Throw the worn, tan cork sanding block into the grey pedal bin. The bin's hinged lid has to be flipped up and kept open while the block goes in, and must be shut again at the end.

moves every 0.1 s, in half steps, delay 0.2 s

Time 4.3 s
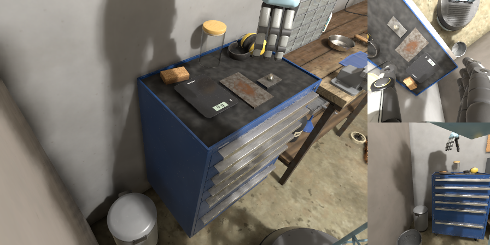C547 R565589423500600500486500401153t500408676i530590678m500590678r470590678e622446356

hold
R492504504500502500500t500503500i500497500m500497500r500497500
R483510513500508500500t500507500i500493500m500493500r500493500
R465520526500514500500t500510500i500490500m500490500r500490500
R448528536500520500500t500504501i500499500m500499500r500499500
R432536545502526500500t500514504i500494502m500494502r500494502
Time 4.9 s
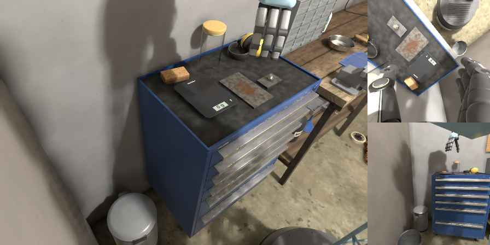C547 R563590425500600500483500402148t500413677i530584679m500584679r470584679e621447357

R422542552502532500500t500499499i500498499m500498499r500498499
R418548554502534502500t500500498i500497499m500497499r500497499
R418550554502534502500t500501500i500500499m500500499r500500499
R420552554502534502500t500518503i500492502m500492502r500492502
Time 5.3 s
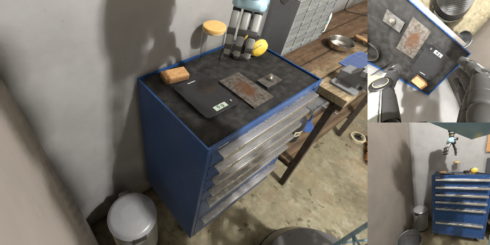C547 R548598434500600500464500407136t500420678i530579679m500579679r470579679e610456364

R418552552502534502500t500500499i500499500m500499500r500499500
R420554552504534502500i500502499m500502499r500502499
R422556550504534502500t500491497
R422558550502534504500
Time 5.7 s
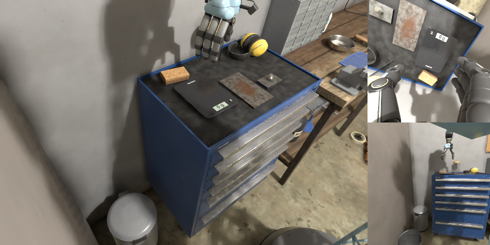C547 R532608445500600500442500418127t500425678i530576679m500576679r470576679e595471372

R422560550502534504500
R424562550502534502500
R426564547504534502500e443606521
R432564545504532502500e451608518
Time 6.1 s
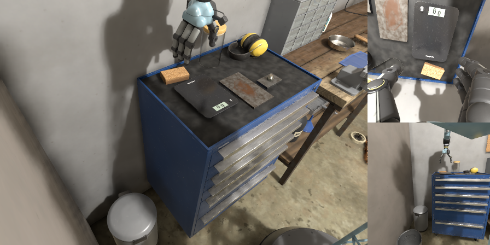C547 R516620455499600501424500435137t500419676i530579678m500579678r470579678e583489379

R440562541502530504500e461604518
R454552534502524504500e473588517
R467538524502518502500
R481522513502510502500
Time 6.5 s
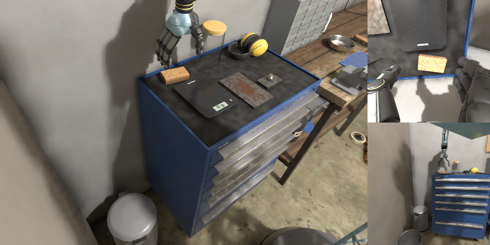C547 R502633464499600502411500453137t500419676i530579678m500579678r470579678e572512383

hold
hold
hold
R500502500t500501500i500499500m500499500r500499500
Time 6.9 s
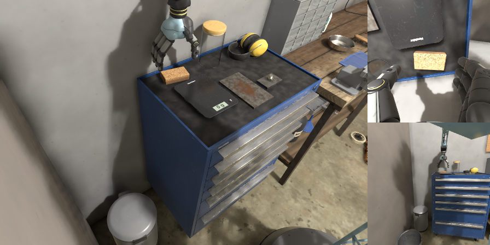C547 R499637466499600503409500459137t500419676i530579678m500579678r470579678e570522385

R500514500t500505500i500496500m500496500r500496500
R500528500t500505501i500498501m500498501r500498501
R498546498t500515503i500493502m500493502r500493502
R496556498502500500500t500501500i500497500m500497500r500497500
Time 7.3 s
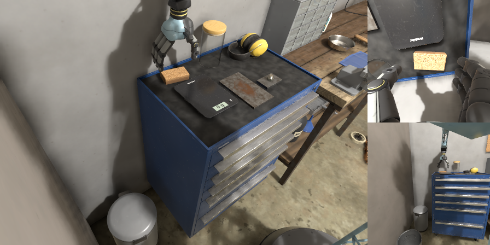C547 R499639466499600503409500459132t500422676i530577678m500577678r470577678e570522385

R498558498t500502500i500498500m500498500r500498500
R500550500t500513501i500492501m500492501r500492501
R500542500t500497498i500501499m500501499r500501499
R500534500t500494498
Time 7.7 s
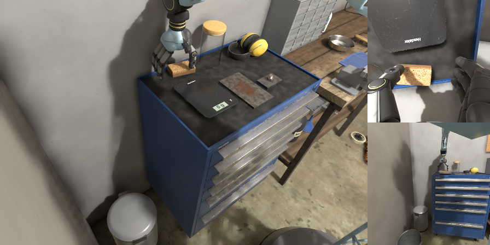C547 R498650466499600503409500459123t500427677i530573679m500573679r470573679e569529386

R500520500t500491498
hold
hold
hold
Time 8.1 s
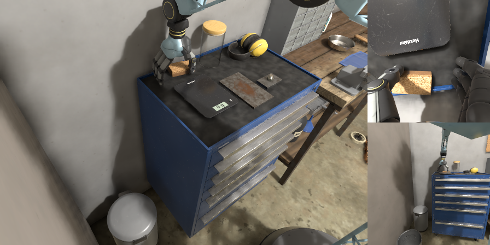C547 R498656466499600504409500459126t500424676i530574678m500574678r470574678e568534387

R500486498
R502472498
R506452502500500502500
R513446511
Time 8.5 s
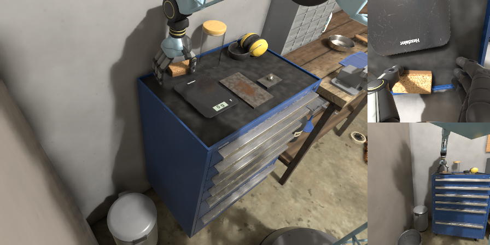C547 R498654466499600504409500459127t500424676i530574678m500574678r470574678e568533387

R524460533502500504500
R532484551502500504500
R532506553502500504500
R522518545502498504500
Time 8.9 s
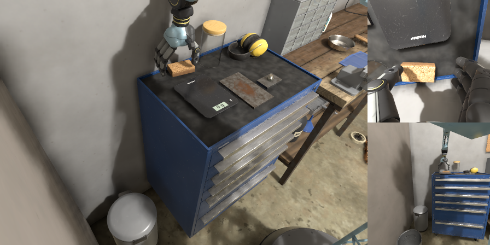C547 R502646470497600505409499459127t500424676i530574678m500574678r470574678e571525387

R511530526
R505536512502500502500
R500536506
R498530502
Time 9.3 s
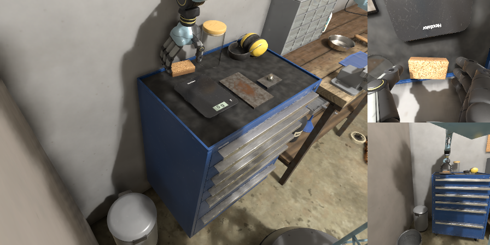C547 R506650478495600506409497458127t500424676i530574678m500574678r470574678e575529393

R500520500
hold
hold
hold
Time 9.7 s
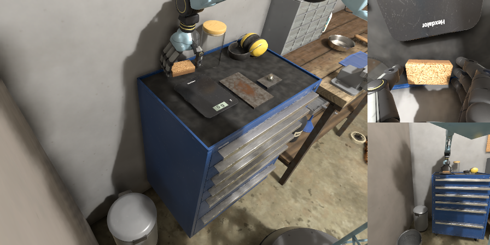C547 R505655478494600506409497459127t500424676i530574678m500574678r470574678e574534394

R500502500t500504500i500497500m500497500r500497500
R498504502t500507500i500494500m500494500r500494500
Rt500510500i500491500m500491500r500491500
Rt500510500i500490500m500490500r500490500
Ri500494500m500494500r500494500
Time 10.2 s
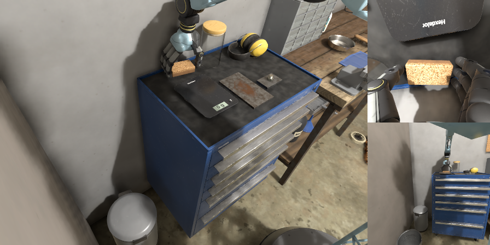C547 R505655479494600506409497459121t500427676i530571678m500571678r470571678e574535394

Rt500503500i500494500m500494500r500494500
Rt500505502i500495501m500494501r500493501
Rt500519501i500489501m500487501r500487501
Rt500531500i500485501m500483501r500483501
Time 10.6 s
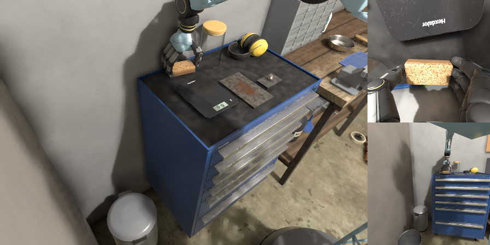C547 R505656479494600506409497459107t500434676i530562678m500564678r470564678e574535394

Rt500530499i500487500
Rt500533497i500485499m500480499r500480499
R500498498t500529498i500486499m500481499r500482499
R502486492t500526499i500488500m500483500r500483500
R503466486t500522500i500491500m500486500r500486500
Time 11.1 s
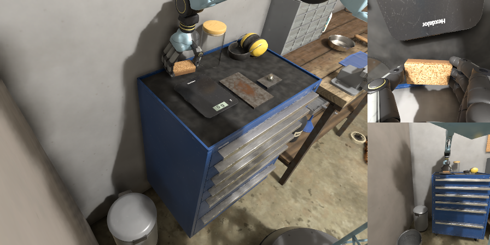C547 R505655479494600506409498459104t500435677i530558678m500562678r470562678e574535394

R507440474498506502500t500517500i500494500m500488500r500488500
R506424462498514502500t500514500i500496500m500490500r500490500
R502426454498526502500t500512500i500497500m500492500r500492500e492414458
R496438450496534502500t500510501i500498500m500493500r500493500e486430453
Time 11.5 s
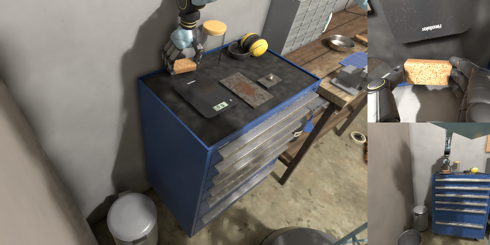C547 R506650476494600506409497460104t500434676i530557678m500561678r470561678e574527392

R492450450494538502500t500509501r500494500e488444457
R490456456494540502500i500499500
R490462460496540502500m500494500
R484464459496538502500
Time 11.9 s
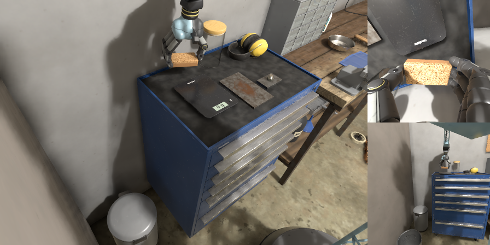C547 R505636466493600506402494480106t500433676i530557678m500561678r470561678e573511383

R484468459496538502500t500511501i500498500
R482468459494540502500
R482470461494540502500
R478470459494538502500t500512500m500493500r500493500
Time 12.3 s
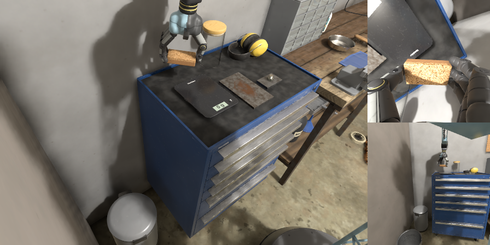C547 R503629458492600505401491509106t500433676i530557678m500561678r470561678e571503375

R478472459496538502500
R476472459496538502500m500492500
R476474459494540502500t500511501i500497500
R478476459494540502500
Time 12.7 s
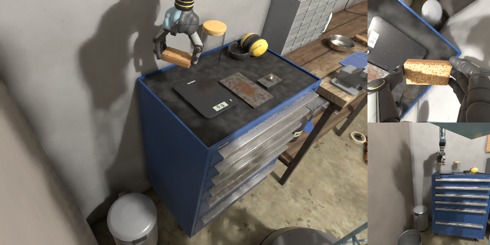C547 R499623449491600504407490536105t500433676i530558678m500562678r470562678e568498368

R474476459494538502500
R474474457496538502500
R474476457496538502500
R474478457496538502500t500510501i500498500m500493500
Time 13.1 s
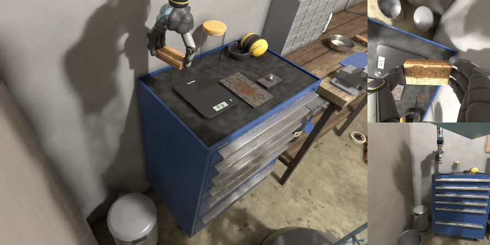C547 R494618441490599502422491561105t500433676i530557678m500561678r470561678e566495361

R474480459494538502500
R470480457494540502500
R472480459494540502500e484496459
R472480457494538502500
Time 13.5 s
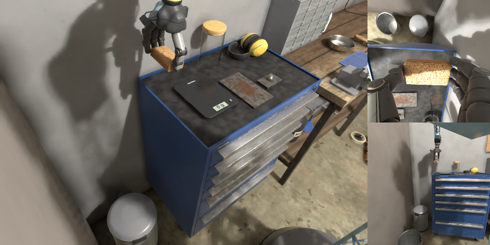C547 R488614432489599502441492581106t500433676i530557678m500561678r470561678e564492353

R472482457494538502500
R472482459494538502500
R472482457494538502500
R472484457494538500500
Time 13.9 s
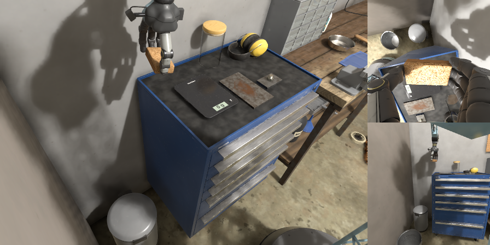C547 R483610423488599501467495594106t500433676i530557678m500561678r470561678e561491345

R472484457494540500500
R470486457494540502500
R470484457494538502500
R472486455494538502500
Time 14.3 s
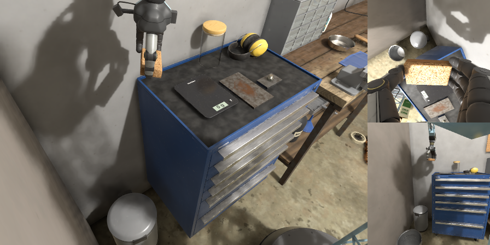C547 R477606415487599500494499600106t500433676i530557678m500561678r470561678e558491338

R472486455494538500500
R472488455492538500500
R472488453492538502500
R476490455494540502500
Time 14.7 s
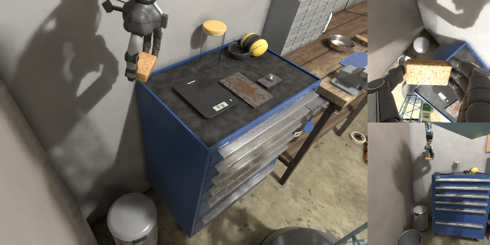C547 R471604406486599500522503597106t500433676i530557678m500561678r470561678e557491331

R478490451494540500500
R478492451494538500500e490506458
R482494455492536500500e492504460
R486496459492532502500e494502466
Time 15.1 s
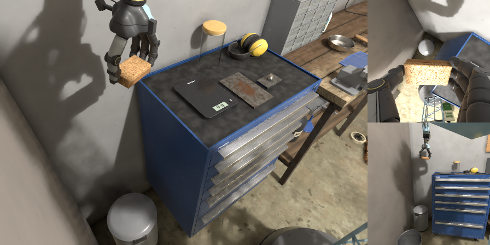C547 R466601396485599499548509587106t500433676i530557678m500561678r470561678e555491324

R491496468496524500500e499498476
R493498476498516500500e499500482
R497500488498510500500
hold
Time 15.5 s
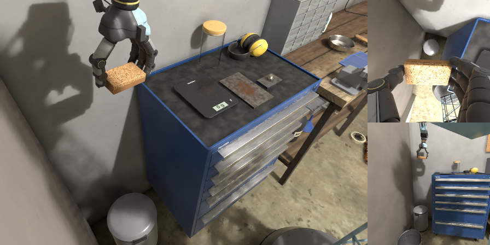C547 R463600387484599498567513573106t500433676i530557678m500561678r470561678e554492316

hold
hold
hold
hold
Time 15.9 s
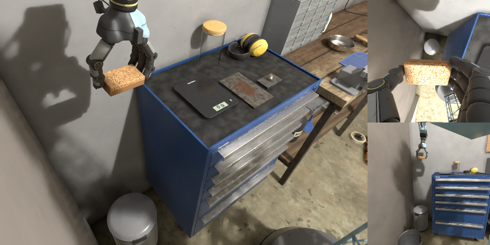C547 R462600386484599498570513570106t500433676i530557678m500561678r470561678e554492315

R502502502e494508492
R506506504500502498500e489516484
R508510504e481528479
R506508506498502498500e481534475
R506506506e479540469
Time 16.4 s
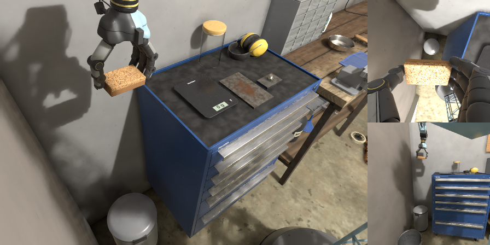C547 R463601386484599498571513570106t500433676i530557678m500561678r470561678e553493314

R502502502e478542467
R498498498e480542463
R494492496502500500500e482540465
R494492496502498502500e487532469
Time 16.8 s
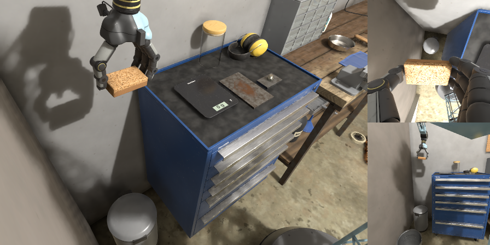C547 R464602387485599497571513569106t500433676i530557678m500561678r470561678e549501308

R496492496e491524478
R496492496e495516484
hold
hold
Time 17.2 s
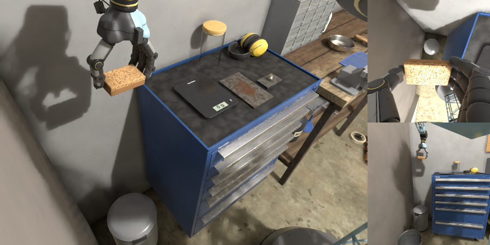C547 R463601386484599497570513570106t500433676i530557678m500561678r470561678e546507302

hold
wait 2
R500502500
R500508500e500508498
R500518500e500518498
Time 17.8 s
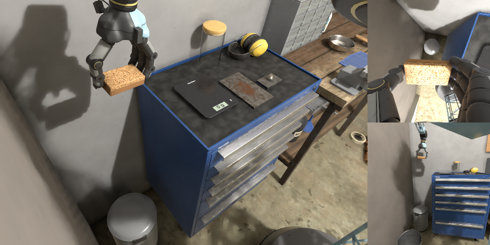C547 R462600386484599497570513570106t500433676i530557678m500561678r470561678e546508301

R500526500e502526498
R500534500e502534498
R502540500e502538498
R502548500e500542500
